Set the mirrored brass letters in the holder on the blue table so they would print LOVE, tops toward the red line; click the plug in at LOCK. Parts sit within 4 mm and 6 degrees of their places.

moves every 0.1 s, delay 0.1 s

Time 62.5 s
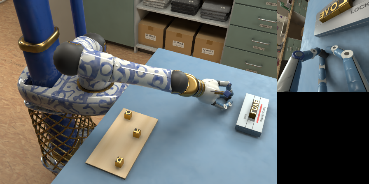C541 R577680452580552530453585476018t500485646i517506646m484506646e451621425

Rt500498500i502502500m497503500
Rt500493500i505504500m494506501
Rt500490499i505505500m491509501
Rt500493500i506506500m490511502
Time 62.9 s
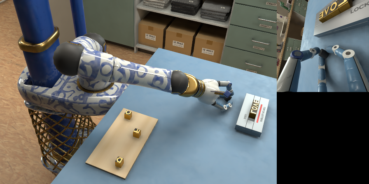C541 R577680452580552530453585476022t500482646i519508646m483505645e451621425

Ri505506501m490512502
Ri505506501m491512502
R499501500i504506501m491513502
R498500500i504507501m492513502
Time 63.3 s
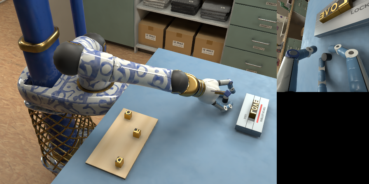C541 R578680452580552530453585477033t500475646i523511646m479508645e451621425

R496499499500500500500i503506501m493513502
R494497498i501505501m494512502e492503499
R492491497i500504501m496511503e488501500
R489484496i499500501
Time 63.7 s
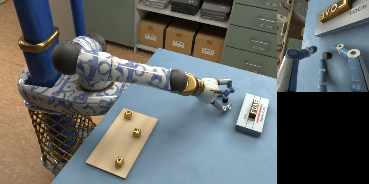C541 R576678451580552531453585477042t500475646i526516646m474514646e449621425

R490474496i497496500m501502501
R491469496i496495500m506493499
R495479497m507491498
R499493499m506492499
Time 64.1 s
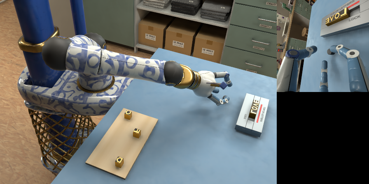C541 R572668450580553530453585476043t500474647i524515647m472521648e443617428

R501499500
hold
Rt500502500i499499500m502498500
R501502502495499502500t500503499i495497498m504497498
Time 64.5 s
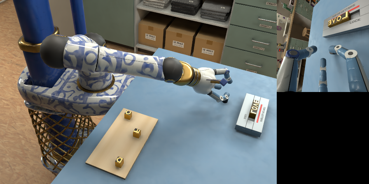C541 R571666449580552530453585476035t500475647i522513647m478513647e442617428

R503503504488497504500t500501500i499499500m501499500
R504504505482495508500
R504504504479494511500e525461529
R503503504477496517500e534455541
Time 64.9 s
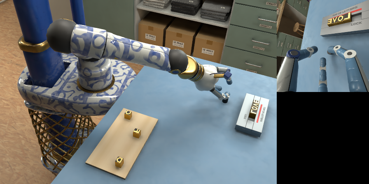C541 R573668451573565523448574457031t500476646i520512647m480512647e447608434

R503502503476499522500e542454552
R503500503477501522500
R503499502480502520500
R502500501484502516500
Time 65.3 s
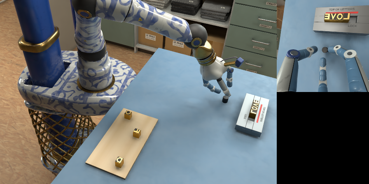C541 R573670452550587499432538437032t500476646i520512647m479512647e463591453

R502501501489502512500
R500500501494502507500
R500500500
hold
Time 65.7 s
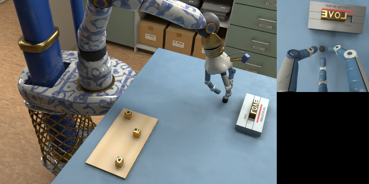C541 R573670451536592485427519435032t500476646i520512647m479512647e474588462

hold
R504504498504500510500
R508508497508499521500
R511511495510499525500
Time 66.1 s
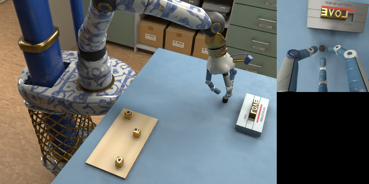C541 R574671451527596489425514435032t500476646i520512647m479512647e477590459

R509511497509500523500
R504512499506500515500
R501512500
R499508501
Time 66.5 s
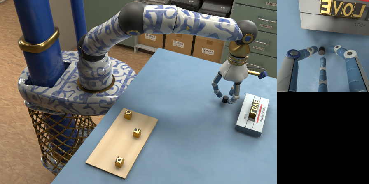C541 R576676450500600501424500435032t500476646i520512647m479512647e495605452

R500505500t500502500i497498500m503498500
R501503499t500505500i495497500m505497500
R500502500
Rt500505500i495497499m505497499
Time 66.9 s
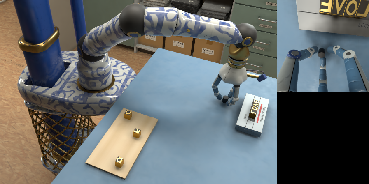C541 R576679450500600500424500435024t500480646i517510647m483510647e496606452

Rt500505500i495497499m505497499
Rt500505500i495497500m505497500
Rt500499500m500499500
R500499500i498499500
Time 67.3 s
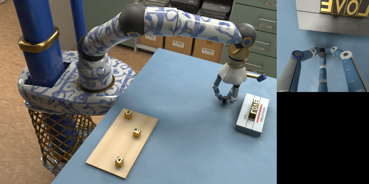C541 R576679450500600500424500435017t500483647i513507647m486509647e496606452

R500495500t500509496i491495494m511493494
R500490500t500518492i483490488m520489488
R500485500i482490488m520489488
R501482499499501499500i483490489
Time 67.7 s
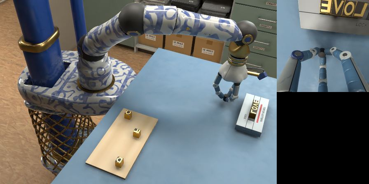C541 R576676450500600500424500435014t500484646i511506646m487508646e496605452

R502480493497505493500m519488488
R505479485495510486500
R507482476493515480500
R511487469493519477500
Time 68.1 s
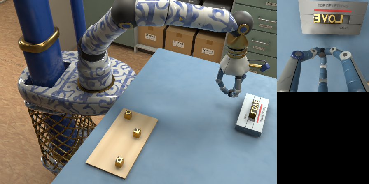C541 R578667445515599494418508444013t500484646i511506645m487508646e491600454

R514490462500523481500t500517491i481489487m521486486
R516494458508524489500t500519490i479488485m523485484
R517500462515520498500t500521488i477487483m525483481
R515504471520515505500
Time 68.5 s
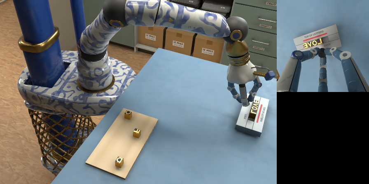C541 R585663429532594490408529475013t500484646i511506645m487508646e485598452

R511509482517509506500
R507512491511505505500
R503507496506502503500
Rt500515493i483491490m519487488
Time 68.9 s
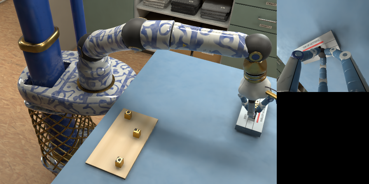C541 R590667422524597508403525493013t500485646i510506645m487508646e498614446

Ri484491490m518487488
hold
R501501500
R501506501502500500500
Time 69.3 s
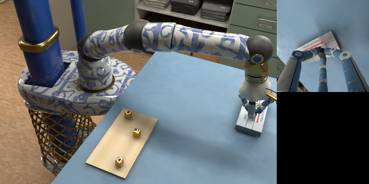C541 R590667422524597509403525493013t500484646i511506645m487508646e500615445

R501512501503500500500
R501511501502500500500
R501507503
R501505503
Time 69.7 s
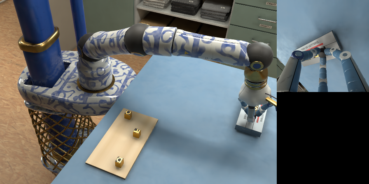C541 R590671423524596512403525494013t500484646i511506645m487508646e500617444

R500505501
hold
R499501500t500516492i484492491
R499501500500499502500
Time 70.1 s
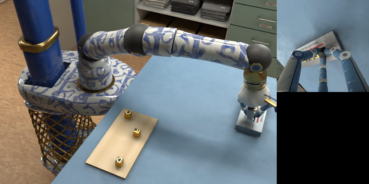C541 R590672423524596512403525494013t500484646i511506645m487508646e500617444

R498500499498499506500
R501500500497500509500
R503501502496501512500t500517491i483491489m520487487e531521516
R503502503495500511500t500519490i481489488m522485485
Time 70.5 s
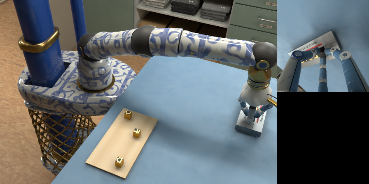C541 R590673423514599509401515493013t500484646i511507646m487508646e505620446

R503503502494500509500t500521488i478488485m524484482
Ri477488484m525483481
R501502501
hold
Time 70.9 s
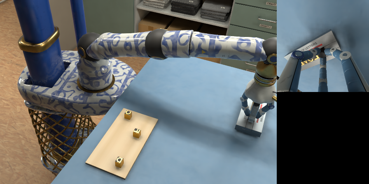C541 R591673423505600503400505493013t500485646i510507645m487508646e515627453

hold
R500504501500500501500
R501506501
R501509500500500501500
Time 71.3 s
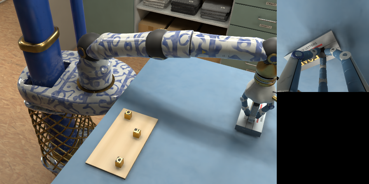C541 R591673423504600503400504493013t500485646i510507645m487508646e515627453

R501511500
hold
R501509500i477486483m525485482
hold
R501509500500499501500
hold
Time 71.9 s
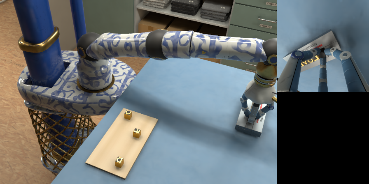C541 R591674423504600503400504493012t500485646i510507645m487508646e516628453

hold
R501505500
R501501500500500500500t500516492i482489488m519488488
R501500500t500505498i493496497m507496497
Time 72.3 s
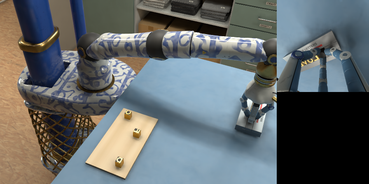C541 R591674423503600503400504493013t500485646i510507645m487508646e516628453

Rt500499500i501500500m500499500
Rt500499500m499500500
Rt500498499i501500499m499500499
Rt500498499i502501499m498501499
Rt500495500i506503500m496502500
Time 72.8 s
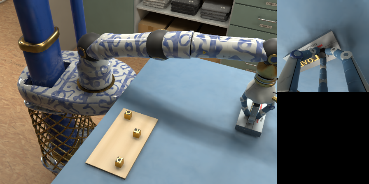C541 R591674423504600503400504493018t500482646i513508645m485510646e516628453

Rt500494501i508504501m495502501
Rm494502501
Rt500498500i506503501m494502501
Ri505502502
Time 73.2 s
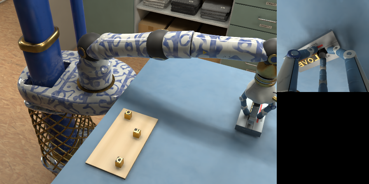C541 R591674423504600503400504493029t500476646i518511645m481511646e516628453

Rt500501500i505502502m496501501
hold
hold
R500496500m499500501
R500491500499500499500
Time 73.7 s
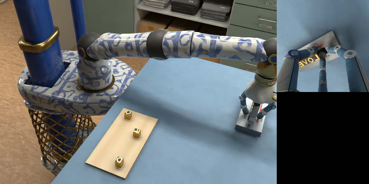C541 R591674423504600502400504493032t500477646i521512646m478512647e516628453

R500486501497500499500i500500501m502499500
R499485502496500500500i498499499m503499499
R500490502497500500500i497499499
hold
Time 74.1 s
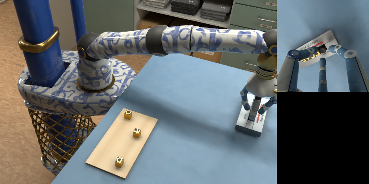C541 R591668424504600498400504493032t500477646i522512647m479512647e515625455

Rm501500500
Rt500502500i498499500m502499500
Rt500505500i496497500m504498500
Rm504498500
Rt500505500i496497500m504498500
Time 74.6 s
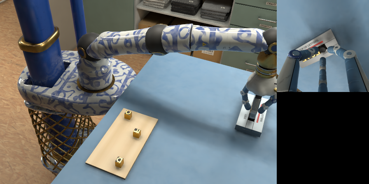C541 R591668424504600498400504493025t500480646i518511647m482510647e515624455

Rt500505500i495497500m504498500
Rt500505500m504498500
Rt500505500i495498500m504498500
Rt500505500i495497500m504497500
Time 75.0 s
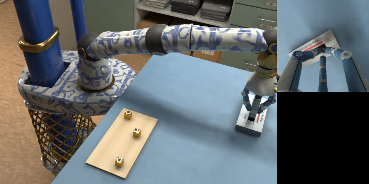C541 R591668424504600498400504493014t500486646i514508647m486508647e515624455

Rt500505500i495497500m504497500
Rt500505500i495497500m504497500
Rt500505500i495497500m505498500
Rt500505500i495497500m505498500
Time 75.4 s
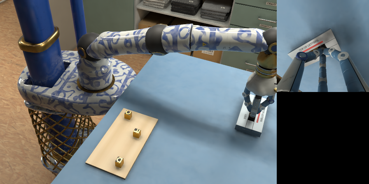C541 R591668424504600498400504493003t500492647i508505647m490505647e515624455

R500500500m505497500
R500503500500500501500t500503498i496497497m503498498
R500506500t500506497i492495495m506496496
R500507500500500501500i493495496m506496496
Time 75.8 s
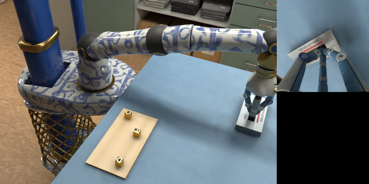C541 R591669424504600498400503493000t500493647i507504648m493504648e516625455

R499508499i493495497
R500508500
R501510500t500513494i484490490m515491491
R501509500t500520488i475485481m524486482
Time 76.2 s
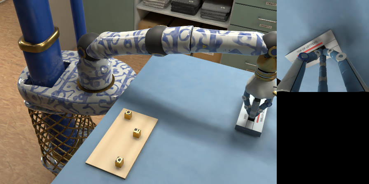C541 R591671424503600498400503493000t500494647i506504648m493504647e515625454

R501508500t500523485i472483477m527484478
R501504500
R501499500
R500496501
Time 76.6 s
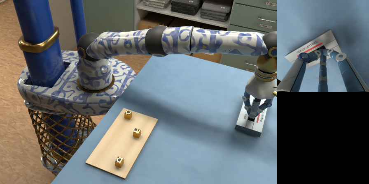C541 R591671424503600498400503493000t500495647i505504647m495504646e515625454

R500495501
R500496500
hold
hold
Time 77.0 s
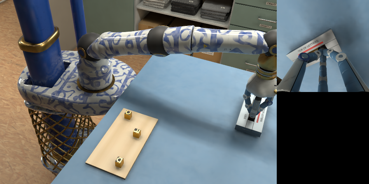C541 R591669424503600498400503493000t500495647i505504647m495504646e516626455

hold
R492493503499500497500e475479485
R483485508497500493500t500517490i479487484m520488485
R475473512494500487500t500510494i487492491m512493492
R473467516492500484500t500505497i492496495m506497496
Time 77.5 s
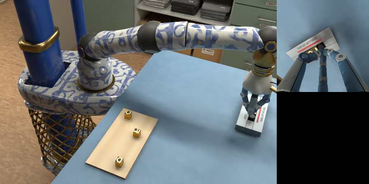C541 R588667425508600495401507493000t500495647i505504647m494504646e506616450

R469460518491500483500t500495499i502501498m497502499
R468455518492499483500t500474502i521513502m479513502e434446533
R471456517495499489500t500464501i534520501m466520501e452458540
R475460515t500464500i534520500m467519500e470474534
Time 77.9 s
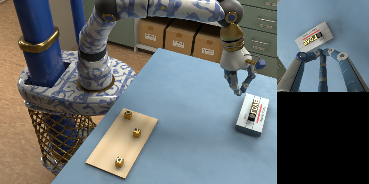C541 R576650432532593482405530490007t500488647i509506647m490506646e476591456

R483471510t500476498
R488483506501500500500
R494492503t500496499i504502499
Ri501500500
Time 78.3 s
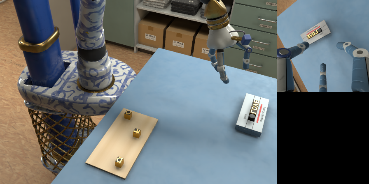C541 R567637437535591480407534489082t500451647i542525647m458525647e466583468

hold
Rt500501500i500499500m500499500
hold
hold
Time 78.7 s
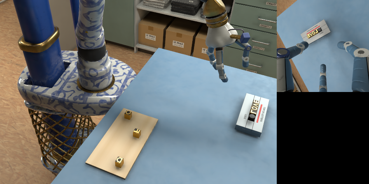C541 R567637437535592480406533489083t500451646i542525647m457525646e466583468

hold
hold
hold
hold
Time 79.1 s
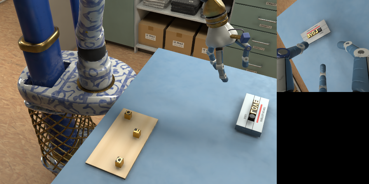C541 R567637437535592480406533489082t500451646i543525647m457525646e466583468

hold
hold
hold
hold
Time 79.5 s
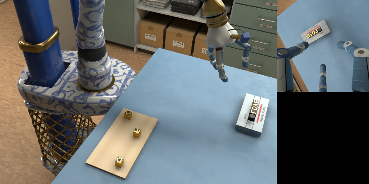C541 R567637437535592480406533489082t500451646i543525647m457525646e466583468

done
